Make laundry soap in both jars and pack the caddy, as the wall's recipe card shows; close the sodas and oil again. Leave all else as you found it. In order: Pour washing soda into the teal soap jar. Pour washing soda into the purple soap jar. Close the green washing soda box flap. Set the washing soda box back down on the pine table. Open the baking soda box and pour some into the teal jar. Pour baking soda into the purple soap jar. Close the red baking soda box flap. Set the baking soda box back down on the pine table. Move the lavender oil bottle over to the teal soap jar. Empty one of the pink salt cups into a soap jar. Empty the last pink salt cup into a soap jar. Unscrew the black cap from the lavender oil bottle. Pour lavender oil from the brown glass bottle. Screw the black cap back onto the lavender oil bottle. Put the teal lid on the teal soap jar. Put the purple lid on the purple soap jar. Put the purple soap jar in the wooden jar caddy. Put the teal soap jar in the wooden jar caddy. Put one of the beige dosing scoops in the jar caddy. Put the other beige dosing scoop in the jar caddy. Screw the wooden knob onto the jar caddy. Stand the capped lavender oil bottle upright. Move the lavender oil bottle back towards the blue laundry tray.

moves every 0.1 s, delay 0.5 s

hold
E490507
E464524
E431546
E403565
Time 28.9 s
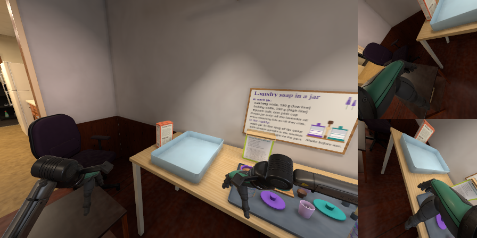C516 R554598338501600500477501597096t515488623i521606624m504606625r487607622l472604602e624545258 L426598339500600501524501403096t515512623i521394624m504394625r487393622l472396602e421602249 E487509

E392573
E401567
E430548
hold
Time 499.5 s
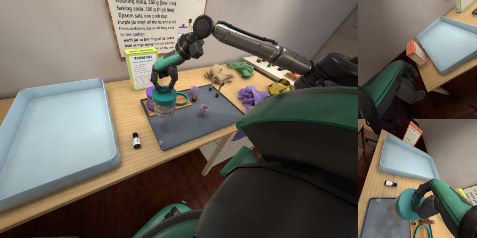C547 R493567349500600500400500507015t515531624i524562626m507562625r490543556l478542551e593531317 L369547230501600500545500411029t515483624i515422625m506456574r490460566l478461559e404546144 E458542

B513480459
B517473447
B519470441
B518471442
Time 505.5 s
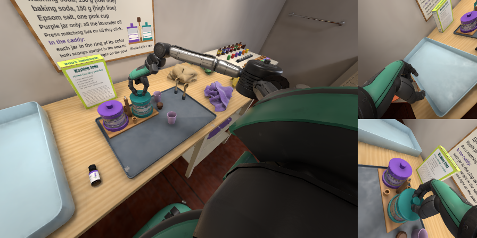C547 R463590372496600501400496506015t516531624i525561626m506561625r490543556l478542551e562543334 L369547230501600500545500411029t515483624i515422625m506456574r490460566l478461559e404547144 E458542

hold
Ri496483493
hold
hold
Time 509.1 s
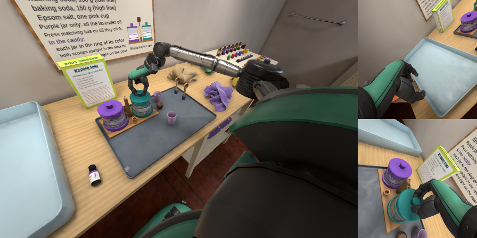C547 R462590372497600501400497506019t516529624i525563626m506563625r490543556l478542551e562543334 L369547230501600500545500411029t515483624i515422625m506456574r490460566l478461559e404546144 E458542

Rt499497500r500498506
Rr500500504l500500502
Rr500501503l500500502
R501499499r500500502
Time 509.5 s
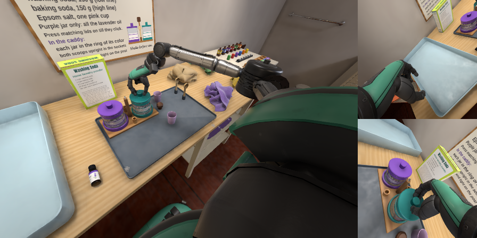C547 R462590372497600501400496506030t516524624i524569625m506569625r490542558l478541552e562543334 L369547230501600500545500411029t515483624i515422625m506456574r490460566l478461559e404546144 E458542

R501497499r500500502
R501492500r500500502l500500502
R503483501499501500500
R508477504499503500500l501500501
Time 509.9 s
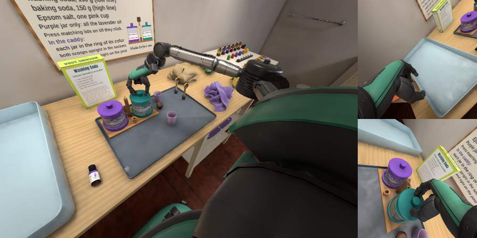C547 R462590372497600501400496506037t515521624i524573626m506573625r490541563l478540557e562543334 L369547230501600500545500411029t515483624i515422625m506456574r490460566l478461559e404546144 E458542

R520480511500507499500
R532488519500512499500
R543497525499516499500
R548501529499518499500
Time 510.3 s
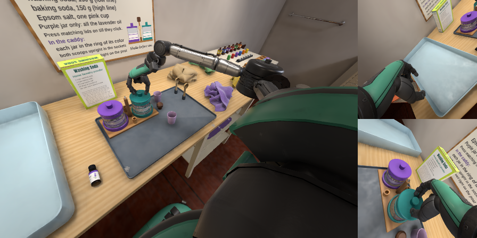C547 R463587372497600500400497507038t515520624i524573626m506573625r490540566l478539559e562542333 L369547230501600500545500411029t515483624i515422625m506456574r490460566l478461559e404546144 E458542

R550502531500518499500
R550502531500518499500
R550503530499519499500
R549502530499519499500
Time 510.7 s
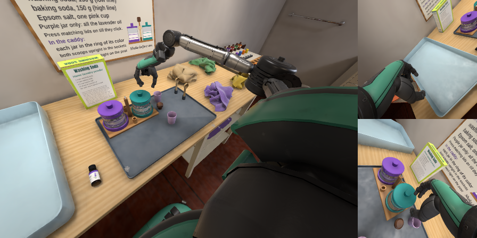C547 R476581380498600500403498523038t515521624i524573626m506573625r490540566l479539559e571539331 L369547230501600500545500411029t515483624i515422625m506456574r490460566l478461559e404546144 E458542

R548502530500518499500
R544502527500516499500
R533501520500512499500
R520501512500508499500
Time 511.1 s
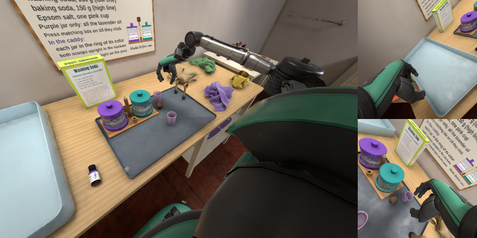C547 R498582393499600500413499549038t515521624i524574626m506573625r490540566l479539559e581537326 L369547230501600500545500411029t515483624i515422625m506456574r490460566l478461559e404546144 E458542

R509500506500504500500
R503500502
hold
hold
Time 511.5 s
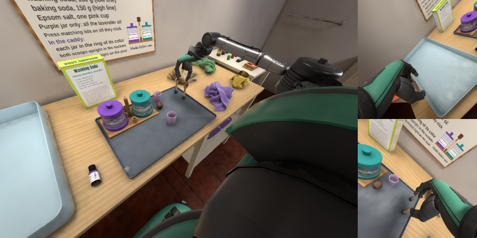C547 R516583404500600499427500568038t515521624i524574626m506573625r490540566l479539559e586535322 L369547230501600500545500411029t515483624i515422625m506456574r490460566l478461559e404546144 E458542

R500509499t500502501i500497500m500497500
R500519499501500499500t500503500i500496499m500497499
R501525500t501513498i499491498m500493498r500500498l500500498
R501526500t500503500i500498500m500499500r499500500l500499500
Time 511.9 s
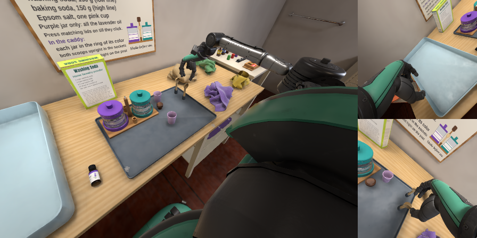C547 R519583405499600499429500571038t515521624i524574626m506573625r490540566l479539559e586535322 L369547230501600500545500411029t515483624i515422625m506456574r490460566l478461559e404546144 E458542

R501520500t500498501i500502501m500501501l500500501
R500512500r500500501
R500505500t500497500i500502500
hold
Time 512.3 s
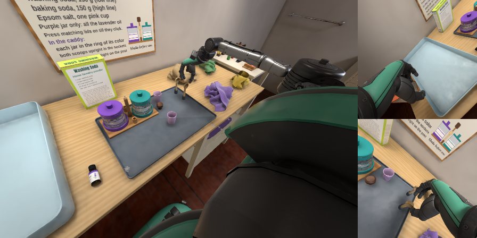C547 R519590405501600500429500571028t515525624i523569625m506569624r490540566l479539559e586536322 L369547230501600500545500411029t515483624i515422625m506456574r490460566l478461559e404546144 E458542

hold
hold
Rt500503500i500497500m500497500
Rt500505500i500495500m500495500
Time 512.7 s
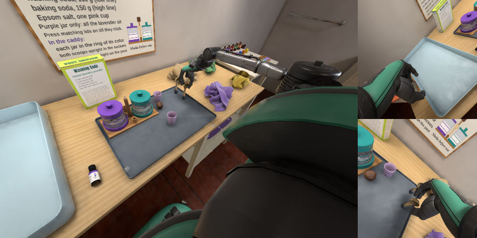C547 R519596405500600500429500571031t515524625i523570626m506570625r490540566l479539560e586537322 L369547230501600500545500411029t515483624i515422625m506456574r490460566l478461559e404546144 E458542

Ri500495500m500495500
Rt500504500i500495500m500495500
Rt500504500i500495500m500495500
Rt500504500i500495500m500495500
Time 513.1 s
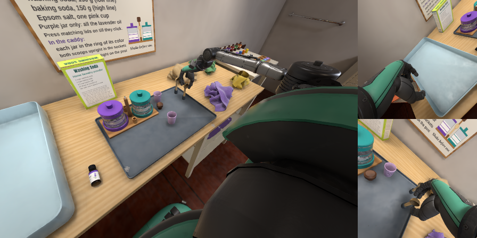C547 R519596405500600500429500571031t515524624i523570625m506569625r490540566l479539560e586537322 L369547230501600500545500411029t515483624i515422625m506456574r490460566l478461559e404546144 E458542

Rt500504500i500494500m500494500
Rt500504500i500494500m500494500
Rt500504500i500494500m500494500
Rt500503499i500498499m500498499
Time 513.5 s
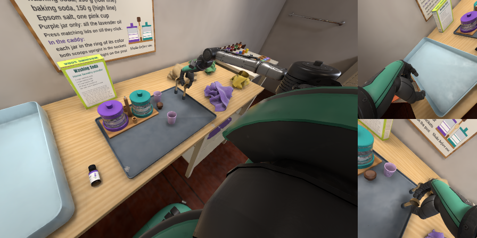C547 R519596405500600500429500571018t515530624i523563626m506563626r490540566l479539560e586537322 L369547230501600500545500411029t515483624i515422625m506456574r490460566l478461559e404546144 E458542

Rt501510497i499496498m500496497r500500498l500500498
Rt502517494i498494497m499494496r500500497
Rt502518494i498492497m499493496r500500497l501500497
Ri498491497m499492496r500500497
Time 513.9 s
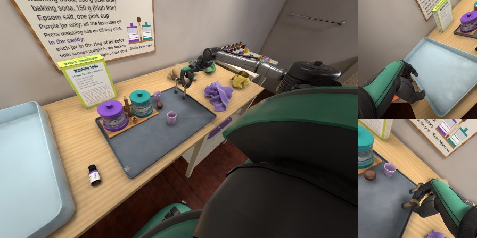C547 R519596405500600500429500571010t515532625i524557626m506557626r490540566l479539560e586537322 L369547230501600500545500411029t515483624i515422625m506456574r490460566l478461559e404546144 E458542

Rr500500497l501501498
Rr500500497l500500498
Rr500500497l500500498
hold
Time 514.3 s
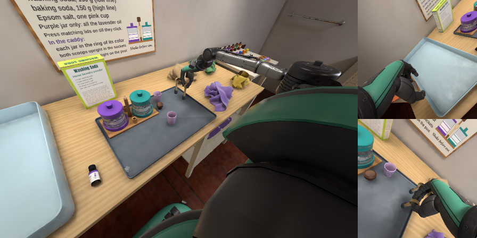C547 R519596405500600500429500571008t515534624i523558625m506557625r490540563l479539558e586537322 L369547230501600500545500411029t515483624i515422625m506456574r490460566l478461559e404546144 E458542

Rt501517495r500501497l500501498
hold
hold
R500495500m500492497r499501498l500501498
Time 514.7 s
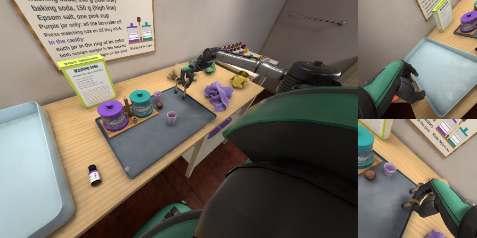C547 R519596405500600500429500571008t515534624i523557626m505556625r490540560l479540555e586537322 L369547230501600500545500411029t515483624i515422625m506456574r490460566l478461559e404546144 E458542

R500489500
R500479500
R499469499t501516494r500502499
R497459498500499500500
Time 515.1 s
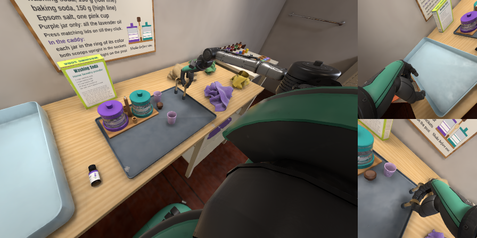C547 R519596405500600500429500571008t515534624i523557626m505556625r490541557l479541553e586537322 L369547230501600500545500411029t515483624i515422625m506456574r490460566l478461559e404546144 E458542

R494453496500498500500
R490447495500497500500e496492504
R488444495500497500500
R487443494500497500500
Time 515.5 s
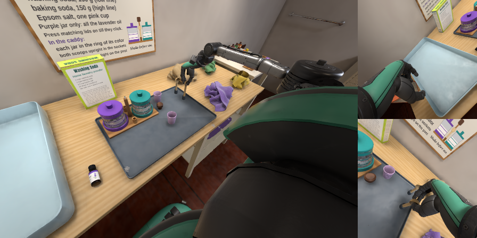C547 R519588405500600500429500571008t515534624i523558626m506557626r490542556l478541551e587536322 L369547230501600500545500411029t515483624i515422625m506456574r490460566l478461559e404546144 E458542

R484448492499496499500
R475460488499493500500
R465474484500490500500
R455487479500488500500
